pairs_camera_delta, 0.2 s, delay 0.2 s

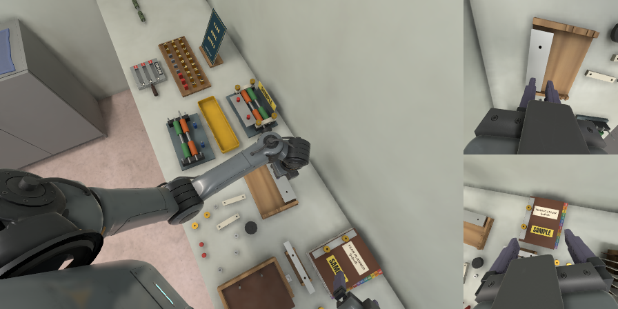R 338 372 606, 38 -10 92, 75 62 -24, 94. L 183 70 825, -1 36 93, -93 35 -14, 22. Base. Head 42 69. Camera 902, 0 -36 -93

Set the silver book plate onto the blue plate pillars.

R: position x=+0 y=+0 z=+0 rotation rx=+0.0 ry=-0.1 rz=+0.0 | L: position x=+16 y=+16 z=+25 rotation rx=-0.2 ry=+0.4 rz=-0.2 | base forward=+0 left=+0 turn_left=+0.0
